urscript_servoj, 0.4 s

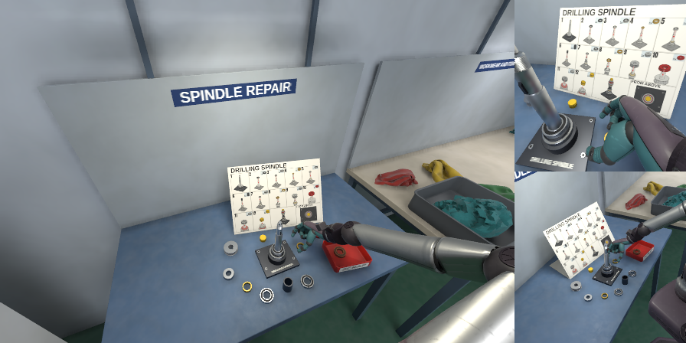R joints 57 64 56 105 2 17 -34, 541 44 61, -17 55 -82, 96 28 -1, 38, tips 15 10 125, 15 83 126, 6 44 73, -10 40 65, -22 39 58. Torso joints 663. Base. Camera 30 159 765, 81 7 -58, 8 -100 0
servoj([0.9914, 1.1127, 0.9737, 1.8264, 0.0326, 0.3036, -0.5900])
rq_move(153)
set_thumb([0.015, 0.010, 0.125])
set_index([0.015, 0.083, 0.126])
set_middle([0.006, 0.044, 0.073])
set_ring([-0.010, 0.040, 0.065])
set_little([-0.022, 0.039, 0.058])
set_torso([0.663])
set_base([0.000, 0.000, 0.0000])

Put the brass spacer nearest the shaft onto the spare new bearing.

servoj([0.9975, 1.1970, 0.9309, 1.7758, 0.0236, 0.2326, -0.6083])
set_middle([0.006, 0.044, 0.074])
set_ring([-0.010, 0.040, 0.066])
set_little([-0.021, 0.039, 0.060])
